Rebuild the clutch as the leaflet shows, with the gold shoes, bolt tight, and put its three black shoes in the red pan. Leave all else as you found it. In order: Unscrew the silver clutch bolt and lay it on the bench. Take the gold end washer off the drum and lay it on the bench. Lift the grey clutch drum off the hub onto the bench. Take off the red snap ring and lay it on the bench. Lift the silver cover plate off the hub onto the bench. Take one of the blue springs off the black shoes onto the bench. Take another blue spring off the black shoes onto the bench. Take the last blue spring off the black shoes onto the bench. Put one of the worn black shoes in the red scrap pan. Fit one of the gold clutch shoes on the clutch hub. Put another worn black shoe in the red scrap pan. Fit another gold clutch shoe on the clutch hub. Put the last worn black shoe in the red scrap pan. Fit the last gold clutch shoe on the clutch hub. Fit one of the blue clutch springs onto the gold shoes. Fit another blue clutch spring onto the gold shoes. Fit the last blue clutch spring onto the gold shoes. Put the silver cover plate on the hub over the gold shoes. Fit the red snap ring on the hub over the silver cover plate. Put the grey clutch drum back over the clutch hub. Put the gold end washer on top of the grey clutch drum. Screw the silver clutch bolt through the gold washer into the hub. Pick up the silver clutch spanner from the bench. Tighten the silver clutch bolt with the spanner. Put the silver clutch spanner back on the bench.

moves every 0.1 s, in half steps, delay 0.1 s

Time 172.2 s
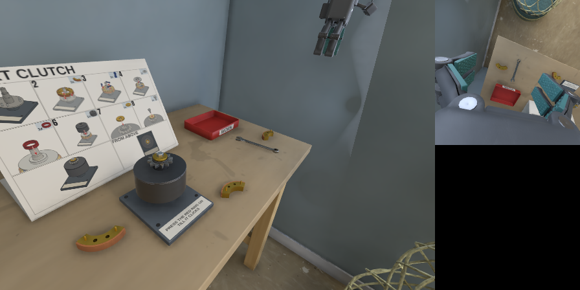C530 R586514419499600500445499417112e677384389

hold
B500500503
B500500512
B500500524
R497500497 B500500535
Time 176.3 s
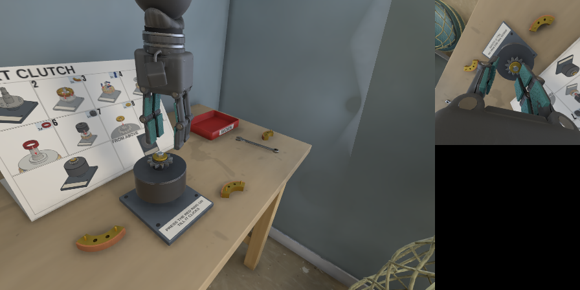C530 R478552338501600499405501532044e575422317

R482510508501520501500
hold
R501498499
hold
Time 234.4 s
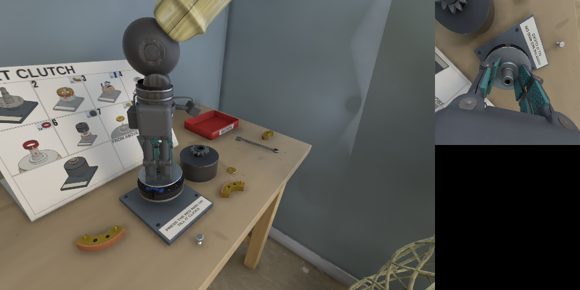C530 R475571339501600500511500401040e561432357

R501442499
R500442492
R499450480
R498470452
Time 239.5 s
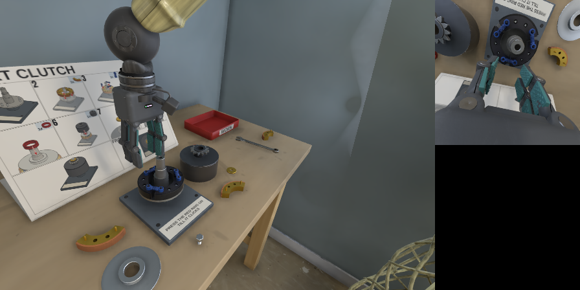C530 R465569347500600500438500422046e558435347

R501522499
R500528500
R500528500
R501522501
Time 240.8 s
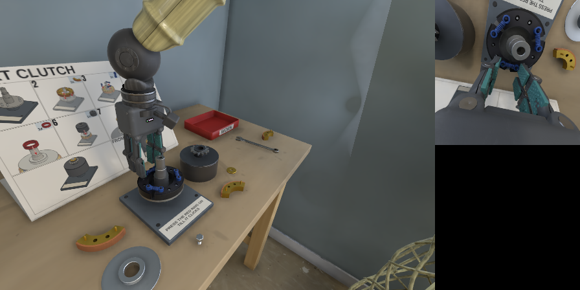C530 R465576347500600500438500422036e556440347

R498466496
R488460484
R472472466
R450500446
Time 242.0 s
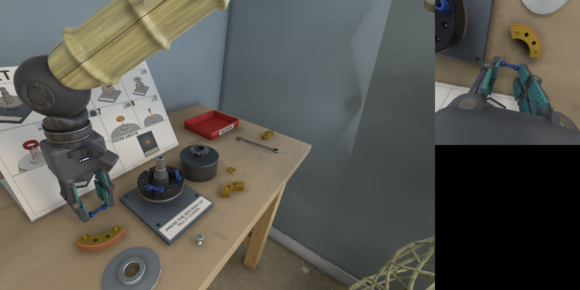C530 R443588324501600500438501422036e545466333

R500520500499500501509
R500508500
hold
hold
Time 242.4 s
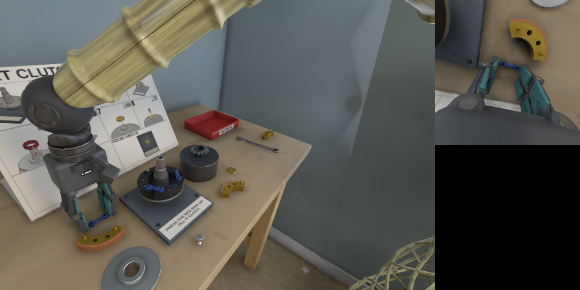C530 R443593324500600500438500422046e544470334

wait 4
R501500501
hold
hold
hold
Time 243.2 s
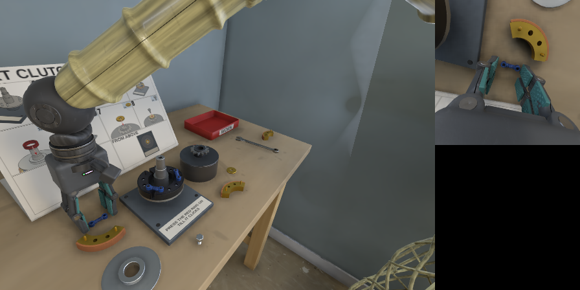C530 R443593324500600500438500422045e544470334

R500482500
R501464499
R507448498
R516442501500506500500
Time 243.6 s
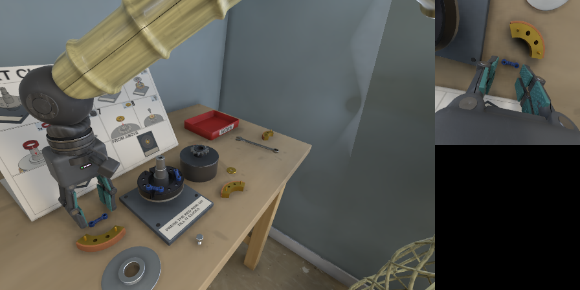C530 R443589324500600500438500422045e544467334

R534440504500532500500e528430493
R553440505501560499500e539418479
R570442504501576499500
R581450504500582500500
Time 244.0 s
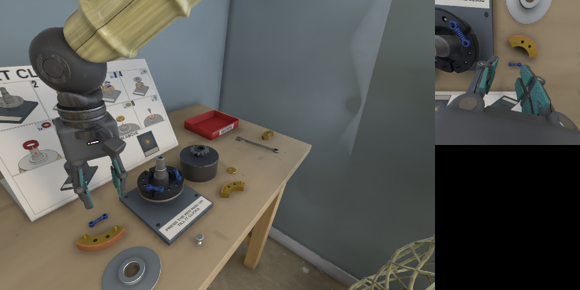C530 R452576325500600500417500444045e550453332

R584468504500582500500
R578482507501580499500
R563492506501564499500
R543496504501544499500
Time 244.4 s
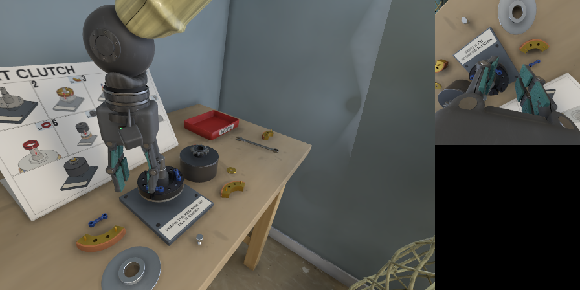C530 R469570326499600500400499500045e562437321

R524498500500524497500
hold
hold
hold
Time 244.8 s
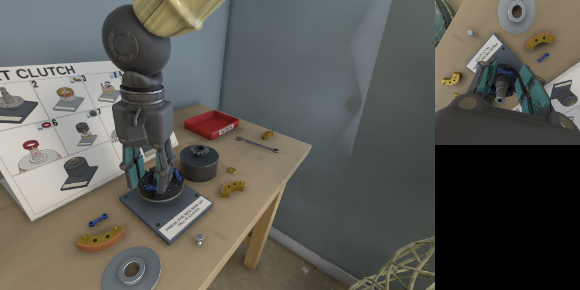C530 R473569327500600500401500515045e565434317

hold
hold
R500510500
R500520500
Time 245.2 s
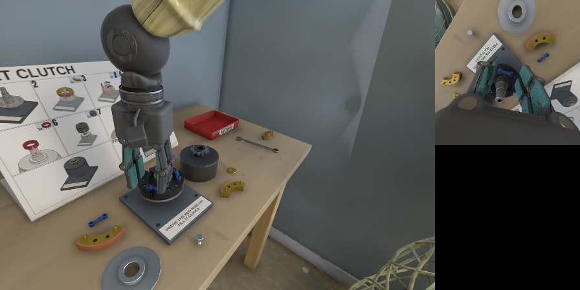C530 R473569326500600500401500515045e565434317

R501528499
R501528499
R500522500
R500514500500498500488
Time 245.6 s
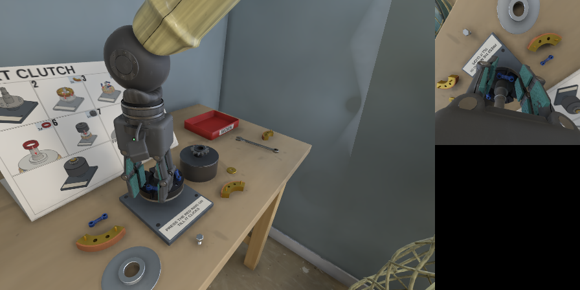C530 R473575326500600500401500515045e563437317

hold
hold
hold
R500496500
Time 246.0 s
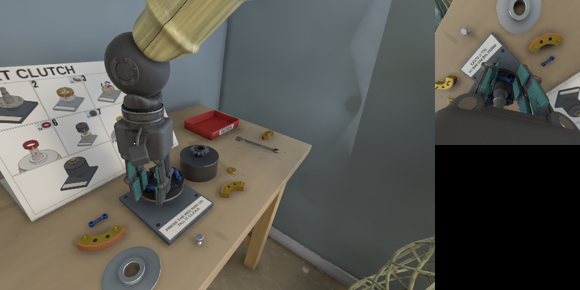C530 R473577326500600500401500514036e562438317

R500482500
R501462501
R506444505
R509436514
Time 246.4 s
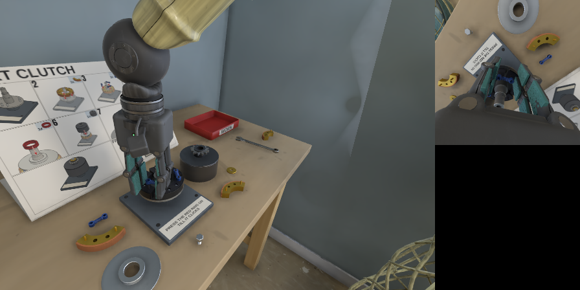C530 R473571327500600500401500514036e564436317

R518438530
R529448551
R544470579
R557492601500500500500
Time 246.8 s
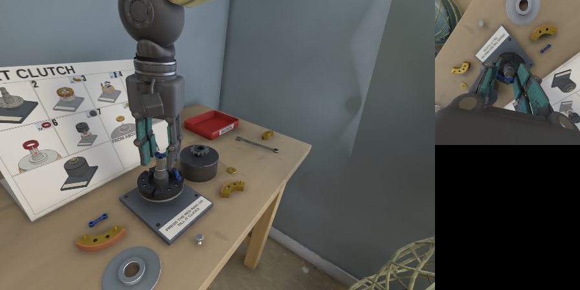C530 R478559335500600500401500514036e570426321

R561512611
R561522611
R561530608
R560532606
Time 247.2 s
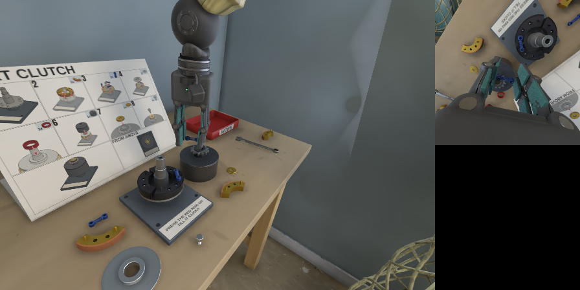C530 R491562359500600500401500514036e573419335

R560534606
R560538606
R555550597
R547564584
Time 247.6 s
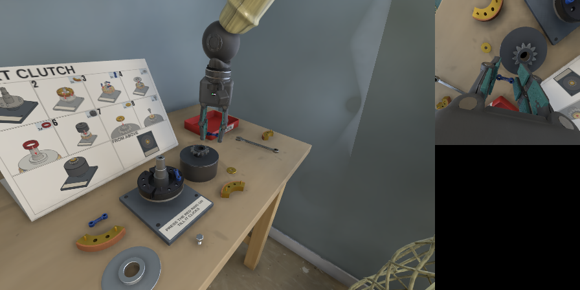C530 R503569379500600500401500514036e573417352

R531572555
R515574528
R506566508
R503554500e475536521
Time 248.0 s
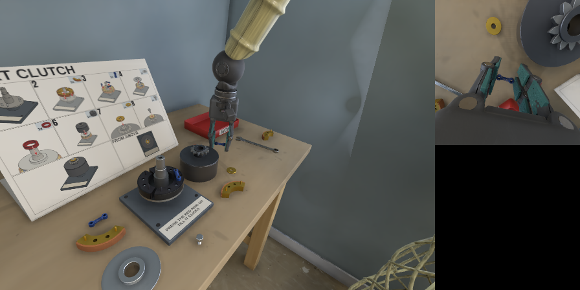C530 R510586393500600500401500514036e567424364

R501534499e485524516
R500520500499500501510
hold
hold
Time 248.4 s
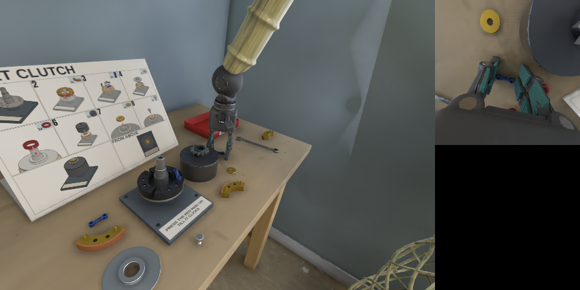C530 R510593393500600500401500514047e563430368

hold
hold
hold
R500484500
R501464499
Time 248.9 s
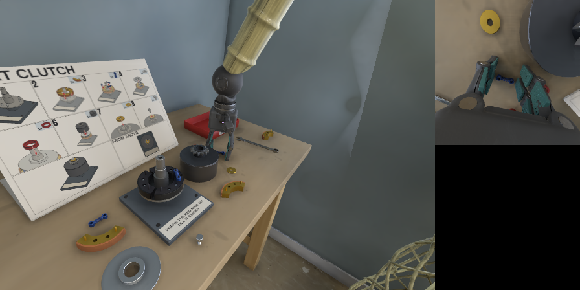C530 R510593393500600500401500514046e563430368

R500448497
R498440496500498500500
R495438487501486499500
R488438475501470499500
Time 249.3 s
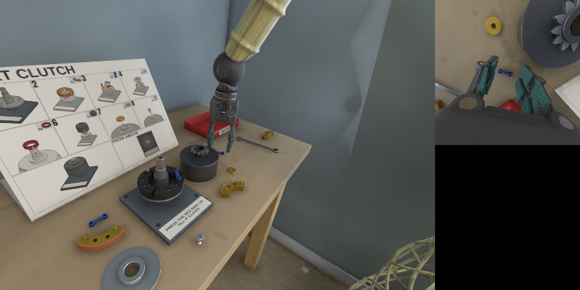C530 R510584392500600500401500513046e568423366

R480444454500454500500
R473454440500442500500
R472472442500430500500
R472490445500422500500
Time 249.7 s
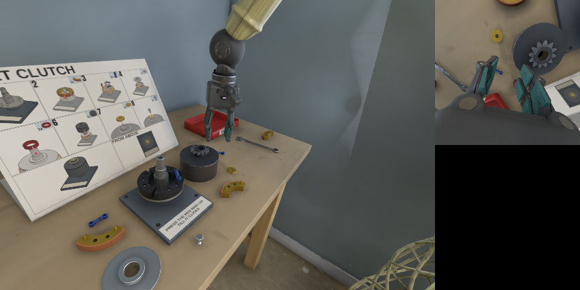C530 R507573385500600500401500488046e574416362

R472498442499418499500
R470498438499416499500
R467496432500416500500
R469498431500418500500e488514522
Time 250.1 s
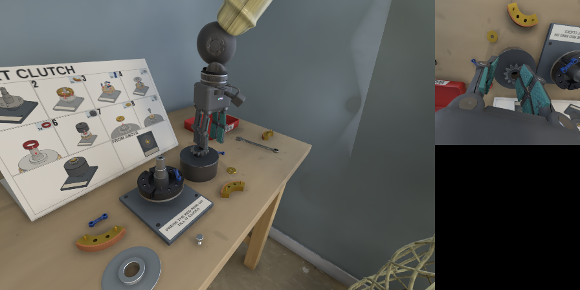C530 R500570371500600500430500428046e573417365

R467498432499418501500
R469498433499418501500
R469498433500418500500
R470498435499422499500
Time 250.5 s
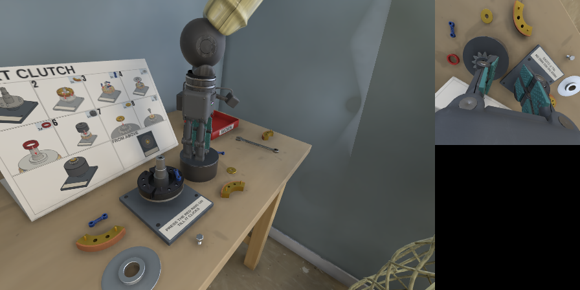C530 R493570356500600500486500401046e570421369

R475498447499436499500
R481498464499454501500
R492500482499476501500
R498498493
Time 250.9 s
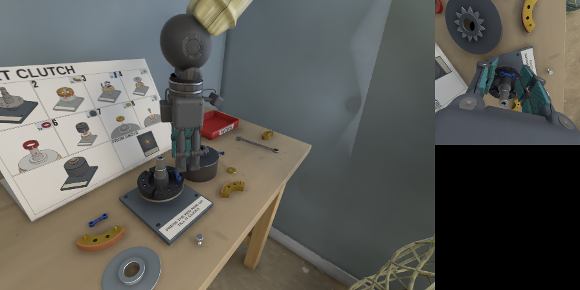C530 R487569345500600500534500406046e567425372

hold
hold
R500510500500500500500
R500520497
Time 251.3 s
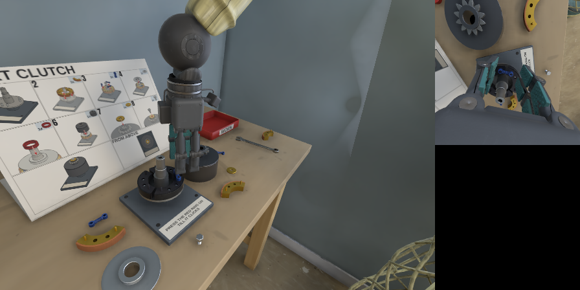C530 R487569344500600500536500407046e567426372

R500528497
R500528500
R500522500
R500514500500500500487
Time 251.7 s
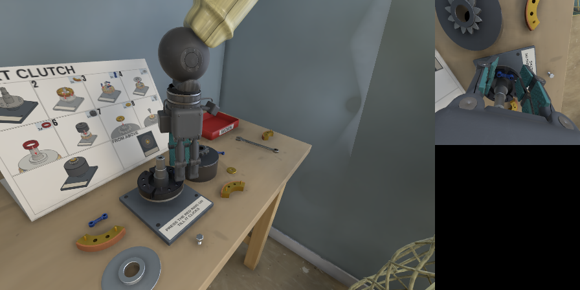C530 R487574344500600500537500407046e564429371

hold
R501502499
hold
R501498499
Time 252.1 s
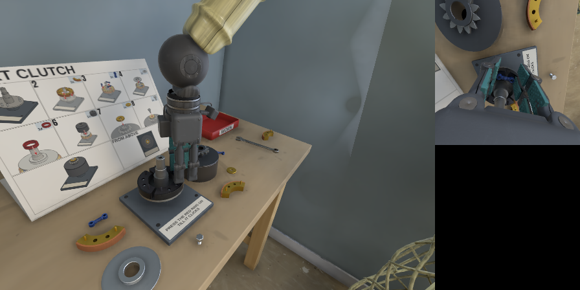C530 R487577344500600500537500407036e563430371

R500482500
R504468501
R519464506
R535472513
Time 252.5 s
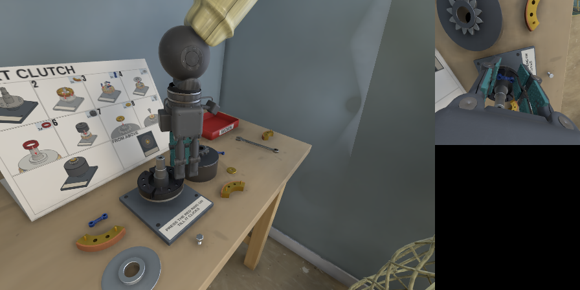C530 R487572344500600500537500407036e565428371

R556492522e529470524
R575512531
R592526539
R604530544
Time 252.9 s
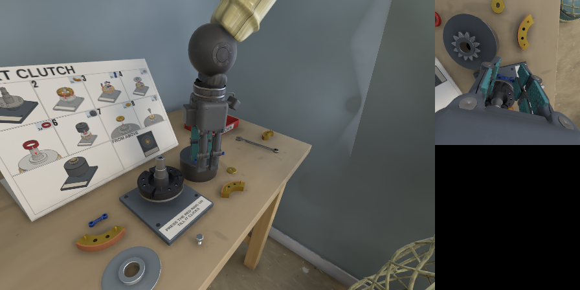C530 R501572350500600500537500407036e571421375

R608532545
R607532544
R599532540
R588532534
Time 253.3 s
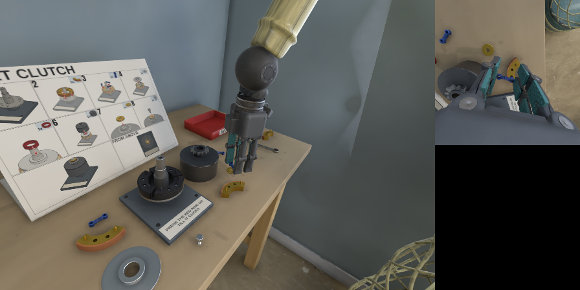C530 R524579359499600500537500407036e577416378

R570534527
R550536519
R527542512
R510544504
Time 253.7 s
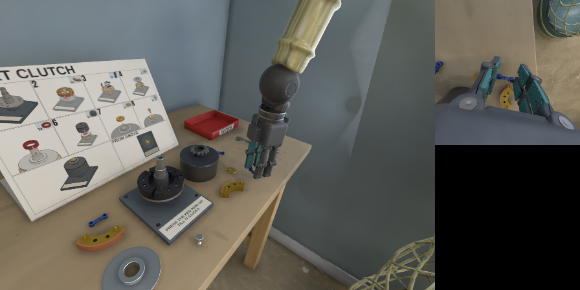C530 R537587364500600500537500407036e577415377

R503532500
R500518500500500500510
hold
hold
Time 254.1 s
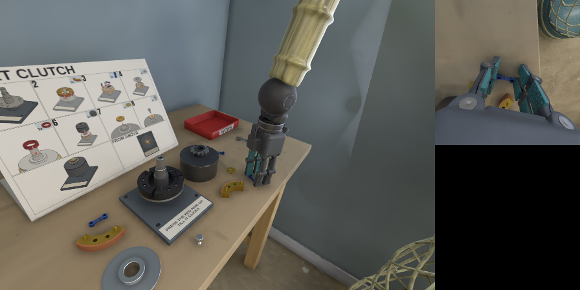C530 R538593365500600500537500407044e572420375

hold
hold
hold
R501482499
R499464499
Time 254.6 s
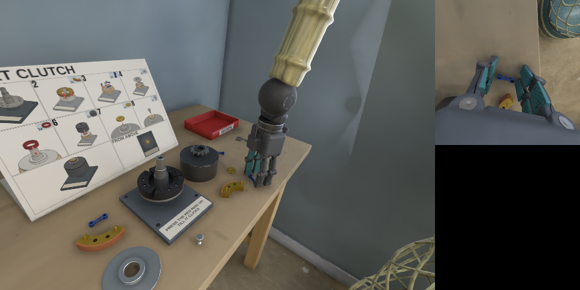C530 R538593365500600500537500407046e572420375

R491452498
R481450494500498500516e534474525
R458452489500482500500e527484536
R436456484500464500500e515500546
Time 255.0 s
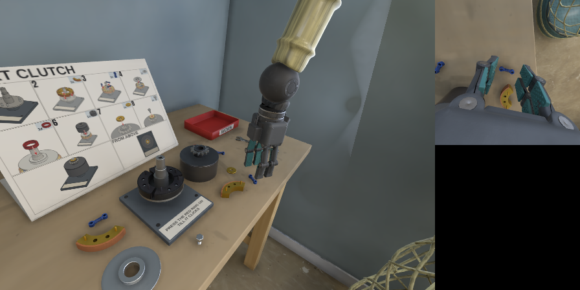C530 R536584364500600500537500407048e578414378

R413458480500452500500
R396458475500448500500
R387464472500446500500
R386472471500444500500
